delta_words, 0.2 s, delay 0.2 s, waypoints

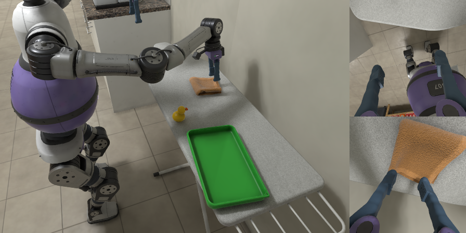R 177 609 937, 14 98 -14, -21 17 96, 44. L -181 431 1156, 0 100 0, 36 0 -93, 100. Camera 1563, 0 68 74, 100 0 0

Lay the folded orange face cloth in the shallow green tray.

R left 5 up 3 away 38 tipnear 9 tipright 9 L right 0
